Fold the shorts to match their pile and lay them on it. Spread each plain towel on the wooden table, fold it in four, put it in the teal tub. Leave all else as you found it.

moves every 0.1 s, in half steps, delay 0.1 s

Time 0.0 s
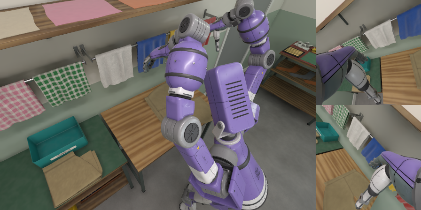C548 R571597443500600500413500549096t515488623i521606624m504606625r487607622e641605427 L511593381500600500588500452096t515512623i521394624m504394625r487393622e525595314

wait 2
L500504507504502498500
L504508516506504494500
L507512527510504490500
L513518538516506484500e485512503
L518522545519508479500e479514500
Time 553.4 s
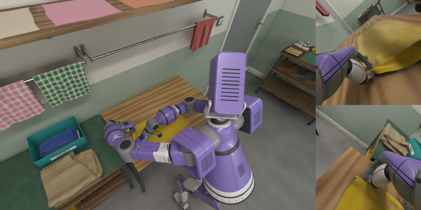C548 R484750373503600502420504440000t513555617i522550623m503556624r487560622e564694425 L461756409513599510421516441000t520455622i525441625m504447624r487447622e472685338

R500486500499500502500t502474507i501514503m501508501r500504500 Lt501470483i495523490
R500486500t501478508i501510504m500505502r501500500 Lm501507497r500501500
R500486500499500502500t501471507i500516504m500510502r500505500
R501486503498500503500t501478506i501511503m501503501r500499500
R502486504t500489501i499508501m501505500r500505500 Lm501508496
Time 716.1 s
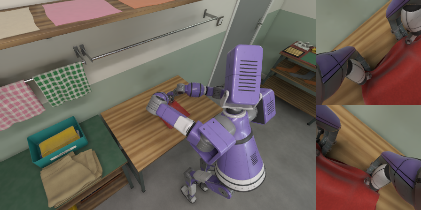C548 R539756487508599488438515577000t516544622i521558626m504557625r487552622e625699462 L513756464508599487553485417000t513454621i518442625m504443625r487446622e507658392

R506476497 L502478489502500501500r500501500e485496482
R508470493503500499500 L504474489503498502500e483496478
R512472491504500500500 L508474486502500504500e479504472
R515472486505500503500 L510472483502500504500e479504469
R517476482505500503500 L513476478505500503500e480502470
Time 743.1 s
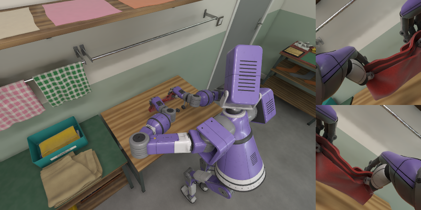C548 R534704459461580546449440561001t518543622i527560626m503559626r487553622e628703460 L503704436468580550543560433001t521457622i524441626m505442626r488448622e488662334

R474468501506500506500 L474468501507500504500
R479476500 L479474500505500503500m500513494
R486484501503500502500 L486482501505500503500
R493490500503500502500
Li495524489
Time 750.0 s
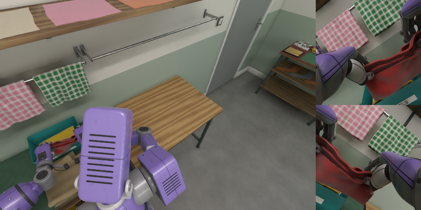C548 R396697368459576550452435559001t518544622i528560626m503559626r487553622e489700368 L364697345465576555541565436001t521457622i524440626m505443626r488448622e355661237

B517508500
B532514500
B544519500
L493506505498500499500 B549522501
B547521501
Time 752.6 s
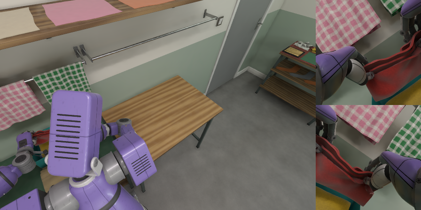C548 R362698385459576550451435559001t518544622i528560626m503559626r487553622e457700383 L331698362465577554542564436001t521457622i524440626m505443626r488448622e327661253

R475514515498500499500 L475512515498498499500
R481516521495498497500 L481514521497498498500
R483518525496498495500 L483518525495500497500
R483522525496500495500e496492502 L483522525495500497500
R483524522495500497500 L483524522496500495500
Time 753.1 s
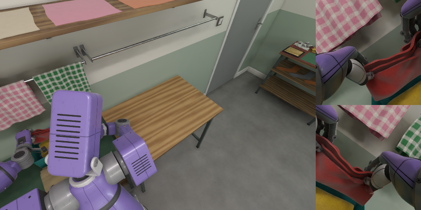C548 R356702390461579547449439560001t518544622i528560626m503559626r487553622e455700382 L325702367466579551544561434001t521457622i524440626m505443626r488448622e327662256

R484526520495500497500 L484526520494500494500
R486526520492500493500 L486528520491500495500
R487528518491500492500 L487528518490500494500e498494527
R489530515491500492500 L489530515488500493500e499494525
R494532510489500491500 L493530512489500491500e500496521
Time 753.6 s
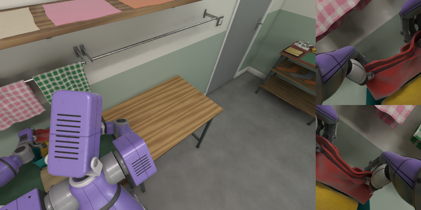C548 R352710395466584541446446565001t518543622i528560626m503559626r487553622e453700382 L321710373470584545547554430001t521458622i524441626m505443626r488448622e326662263

R497532505491500492500 L497534505491500492500e500500516
R500536500491500492500 L500536500490500494500t500469483
R502532497491498492500 L502532497490500494500
R502530497489500491500t503531482 L502528497488500493500
R505526496487500490500m501487494 L503526495487500490500
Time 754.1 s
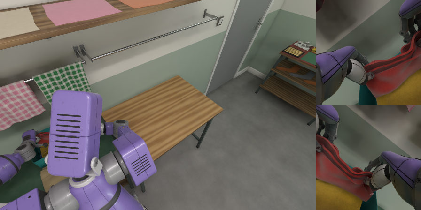C548 R352720396472590533442457569001t518543622i527559626m503559626r487553622e452701380 L320720373476590536550543425001t521458622i524441626m505443626r488448622e326662268

R506524494488500489500 L505522491487500490500
R507522492486500488500 L508522491484500491500r500501500
R506518490485500489500t503532482r500499500e495494501 L508520491484500491500
R506518490487500490500 L508518491485500489500
R508516491488500489500i492478490m501487494 L508516491487500490500
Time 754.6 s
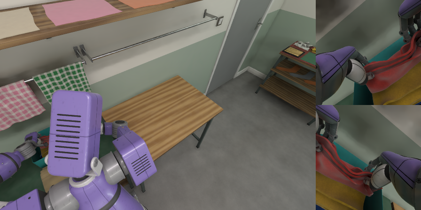C548 R354726393482596521439472574001t518543622i527559626m503558626r487553622e451701380 L322726370484596523553528420001t521458622i524441626m505443626r488449622e327661270

R507514488488500489500 L506514490486500492500
R506510490489500491500 L506512490488500493500
R506510494491500492500i489481492 L505510491491500492500e500486507
R505508496494500494500 L503508495494500494500
Rt505532482i493478490r500499500 L501502498497500498500
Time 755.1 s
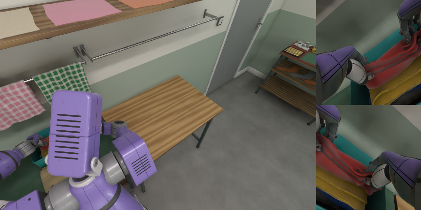C548 R356730390490599512437485576000t514544622i522559626m503558626r487552622e450701379 L324730367492599513555515418001t521458622i524441626m505443626r488449622e327658272

R501502498498500499500t508532482i500475489m502486494
hold
R500500500
Rr500499499
hold
Ri495477489 L501502498
R503500495t504524488i495482492m502489494r500501500 L504502493498500499500t498476489i496518493m500509496r500498500
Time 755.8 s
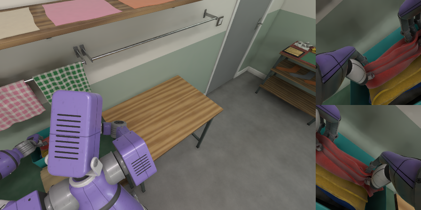C548 R356730390491599510437486576000t514543623i525558626m502558626r487552622e449701379 L324730367492599512555514418001t521458622i524441626m505443626r488449622e327658272

R508500491498500499500t502507497i497492497m502495497r500504500 L508500491497500498500t496493497i497508497m499502498r500494500
R510500490498500496500t502490502i499502499m502503499r501508500 L509500489497500498500t494508501i498498499m499495499r500489500
R509498489498500496500t502492502i499499499m501500499r501506500 L507500488495500497500t494507502i499501500m500497500r500494500
R506498490498500496500t502487501i499504499m501505499r500509500 L506500490495500497500t494512501i499496499m500492500r500492500
R505498491495500497500t501493501i499502500m500502500r500504500 L506500490495500497500i499498500m500496501r500497500
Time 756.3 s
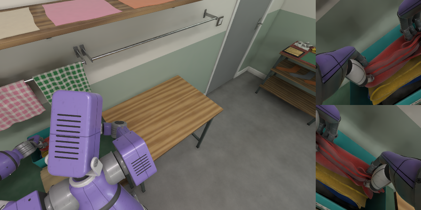C548 R358730388493599509436488576009t515536624i521560625m504560625r488559622e450701379 L326730365494599509555511417010t517465624i522439626m504440625r487440622e327657271

R506498494495500497500t501490500i500507500m500507500r500507500 L507498492495500497500t499509500i499494500m500494500r500493500
R506498494496500495500t500498500i500503500m500503500r500503500 L506498494495500497500t501502500i500497500m500499500r500497500
R504498493496500495500t499496500i500506500m500506500r500506500 L506498494495500497500t501503500i500494500m500495500r500494500
R504498493495500497500t499500500i500502500m500502500r500503500 L504498493495500497500t501500500i501498500m500498500r500498500
R503498495495500497500t500496500i500505500m500505500r500505500 L503498495495500497500t501504500i500495500m500495500r500495500
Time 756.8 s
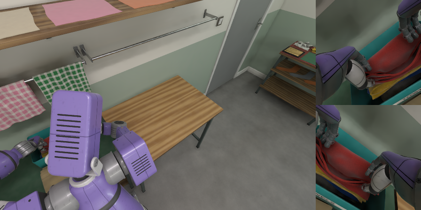C548 R359729385496600505436494577026t515526625i521567625m504567625r488567622e449701379 L328730362497600504556506417026t514474624i521433625m504433625r487433622e327656271

R503498495496500495500t500498500i500502500m500502500r500502500 L505498496495500497500t500502500i500498500m500498500r500498500
R503498495496500495500t500496500i500504500m500504500r500504500 L504496498496500495500t500504500i500496500m500496500r500496499
R503500495495500497500t500498500i500502500m500502500r500502500 L502498497496500495500t500502500i500498500m500498500
R502500497495500497500t500497500i500503500m500503500r500503500 L502498497495500497500t500503500i500497500m500497500r500497500
R502498497496500495500 L502498497495500497500
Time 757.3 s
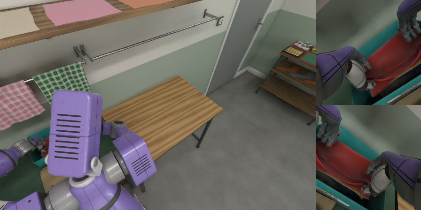C548 R360729384500600500436499577035t515522625i521572625m504572625r488573622e449700379 L329729361500600500556500417036t515478624i521428625m504428625r487427621e327655271

R504498498496500495500t500497500i500503500m500503500r500502500 L502500497495500497500t500503500i500497500m500497500r500498500
R502498497495500497500m500502500r500502500 L502500497495500497500r500498500
R502500497495500497500t500497500i500502500m500502500r500502500 L502498497495500497500t500502500i500498500m500498500r500498500
R502500497496500495500t500498500 L502498497495500497500
hold
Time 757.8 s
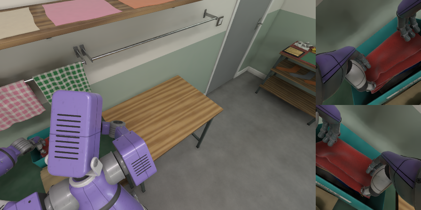C548 R361729383503600496436505577042t515518625i521576625m504576625r488576622e447700378 L330729360503600495556494417042t515482624i521424626m504424625r487424622e327654272

hold
L502500501
hold
hold
hold
R500492500 L500492500
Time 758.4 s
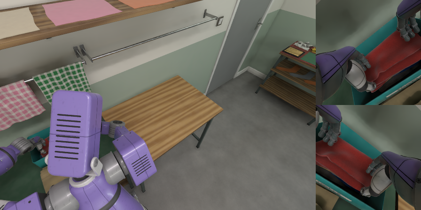C548 R361729382505600495436507577044t515517625i521576625m504576625r488576622e447700378 L330729360504600494556493417043t515482624i521424626m504424625r487424622e327653272

R500484500i500501500m500501500r500501500 L500484500t500501500i500499500m500499500r500499500
R500474500e498484508 L500476500
R500468500t500499500r500501500e497480510 L498470499t500502500r500499500
R500464500r500501500 L498462499r500499500
R501460498t500497500i500502500m500502500r500503500 L501460498t500503500i500498500m500498500r500497500e501480487
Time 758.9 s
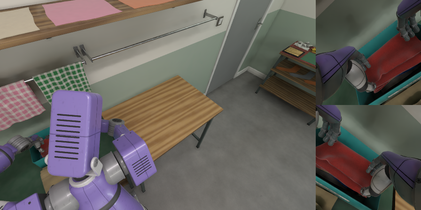C548 R361723382504600495436507577045t515517625i521577625m504577625r487577622e446697380 L330723360504600494556493417045t515483624i521423626m504423626r487423622e327651271

R505458499t500497500i500503500m500503500r500503500e498474515 L500460496503500499500i500497500m500497500r500497500e501480487
R508458498501500503500e505466524 L501458491
R516460496t500496500i500504500m500504500r500504500e512464528 L502460485502500501500t501504500i500496500m500496500r500496500
R522458494503500502500t501498500i500502500m500502500r500502500e514460527 L502458480502500504500t501502500i500498500m500498500r500498500
R525464493t501495500i500505500m500505500r500505500e517462526 L502464476t500506500i500495500m500495500r500495500
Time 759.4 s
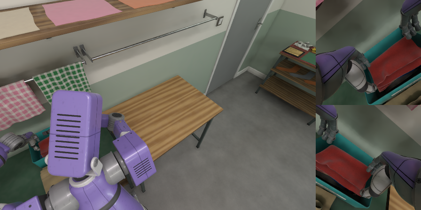C548 R364711381503600496436505577054t514513625i521581625m504581625r487582622e446689384 L330712357503600496556495417054t515487624i521419626m504418626r487418622e327647266

R526466494502500501500t500498500i500502500m500502500r500502500e519464523 L502466476502500501500t500502500i500498500m500498500r500498500
R527470493502500501500t500493500i500507500m500507500r500506500e519476518 L503472474502500501500t500507500i500493500m500494500r500493500
R528476491502500501500t500498500i500502500m500502500r500502500 L505476475503500502500t500502500i500498500m500498500r500498500
R531480490502500501500t500493500i500506500m500506500r500507500 L505480471503500502500t500507500i500494500m500494500r500494500
R534480490502500504500t500497500i500502500m500502500r500503500 L506480469503500502500t500502500i500498500m500498500r500498500
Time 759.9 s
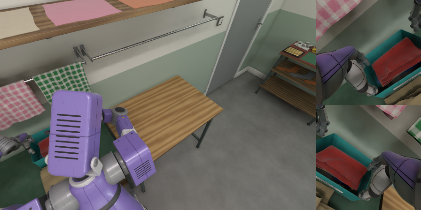C548 R372703379501600498436502577065t515507625i521587625m504587625r487588622e451682390 L331703350501600499556498417065t515493624i521413626m504413626r487412622e328645258

R537484489503500502500t500492500i500508500m500507500r500507500e526486515 L508484470503500502500t500507500i500493500m500493500r500493500
R538486490503500502500t500497500i500503500m500503500r500502500e530472520 L509486468503500502500t500503500i500498500m500497500r500498500
R539484488503500502500t500493500i500507500m500507500r500507500e532468521 L510486467503500502500t500507500i500493500m500493500r500493500
R539486488503500502500t500497500i500503500m500504500r500504500e531468518 L510486467503500502500t500503500i500497500m500497500r500497500
R537486489503500502500t500492499i500508500m500508500r500508500e529466517 L509486468t500507500i500493500m500493500r500493500
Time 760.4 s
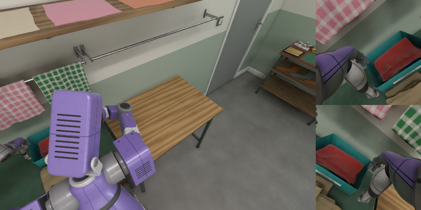C548 R382699376498600502436497577083t515498625i521596625m504596626r487596622e459677394 L334699341499600503556503417082t515502624i521404626m504405626r487404622e330648247

R533488491t500497500i500503500m500504500r500503500e526466515 L507488472502500501500t500503500i500497500m500497500r500497500
R526492492502500501500t500493499i500506499m500507500r500507500e522472510 L506492478501500503500t500507499i500494499m500492500r500493500
R517492494t500495499i500505499m500506500r500506500e515480506 L504494486501500503500t500506498i500494498m500493499r500493500
Re507488504 L501496494
hold
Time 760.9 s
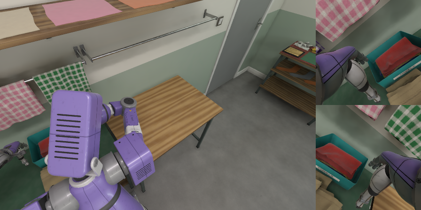C548 R389696374496600504436494577096t515489623i521605624m504605626r487606622e465669397 L335696335497600504556505417096t515511623i521396625m504395625r487394622e332650239

hold
R500500500 Li500497499
hold
hold
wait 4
B497499500
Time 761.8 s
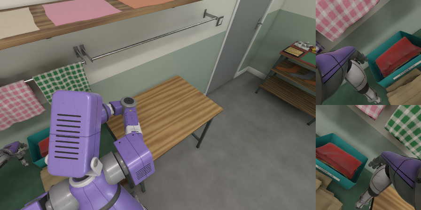C548 R389696374497600504436495577096t515488623i521604625m504606626r487607622e465669397 L335696335497600504556505417096t515512623i521396625m503394625r487393622e332650239

B487497500
B472493500
B459490501
B454489501
B457489501
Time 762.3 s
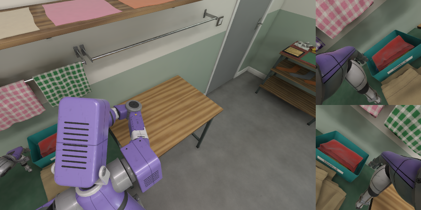C548 R399696365497600504436495577096t515488623i521604625m504606626r487607622e473669390 L345696326497600504556505417096t515512623i521396625m503394625r487393622e340650232

B468492500
B483496500
hold
hold
hold
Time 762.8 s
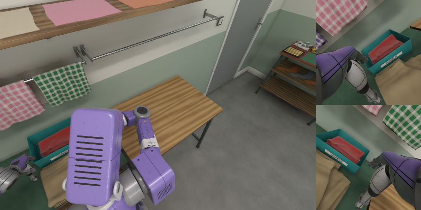C548 R409696357496600504436494576096t515488623i521604625m504606626r487607622e485669380 L355696318497600504556505417096t515512623i521396625m504394625r487393622e351650222

hold
hold
hold
hold
hold
